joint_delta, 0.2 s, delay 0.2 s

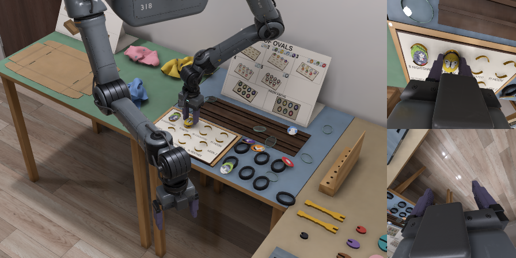R joints 19 -2 -7 78 1 -97 7, 537 -183 247, 0 0 -100, 0 -100 0, 94. L joints -2 35 -112 90 26 -55 -153, -95 157 37, 0 0 -100, 86 50 0, 39. Torso joints 772. Base. Camera 1437 -554 1361, -70 33 -63, 43 90 0

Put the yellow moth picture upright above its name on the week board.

L499491499481500506501494
